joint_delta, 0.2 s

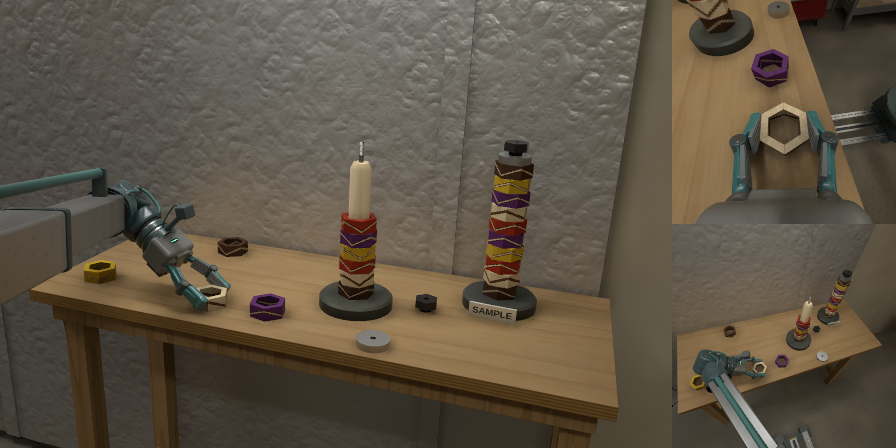R joints -21 80 239 242 -49 -106 -65, 895 142 21, -10 -81 -57, -99 12 0, 55. Torso joints 567. Camera -42 -410 506, 90 31 -31, 34 -94 3

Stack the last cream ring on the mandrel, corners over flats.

R501519496496494492481491
